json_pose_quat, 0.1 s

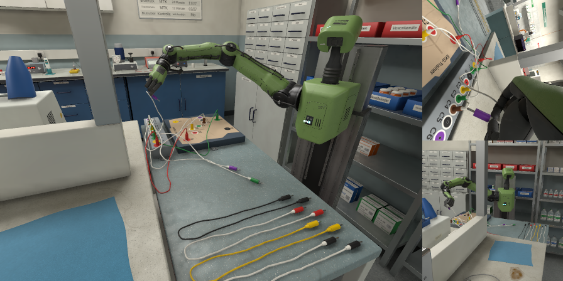R 578 -551 165, 52 -28 -81, 54 84 6, 0, tips 17 37 106, 19 53 108, 7 45 63, -10 43 55. Base. Camera 1006 328 411, -60 -66 -45, -74 67 1
{"arm": {"position": [0.578, -0.551, 0.165], "rotation": [0.304, 0.278, 0.910, -0.059], "gripper": 0.000, "thumb": [0.017, 0.037, 0.106], "index": [0.019, 0.053, 0.108], "middle": [0.007, 0.045, 0.063], "ring": [-0.010, 0.043, 0.055]}, "base": [0.000, 0.000, 0.000]}

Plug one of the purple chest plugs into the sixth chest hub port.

{"arm": {"position": [0.595, -0.573, 0.162], "rotation": [0.374, 0.300, 0.873, -0.088], "thumb": [0.018, 0.044, 0.102], "index": [0.020, 0.046, 0.104]}}
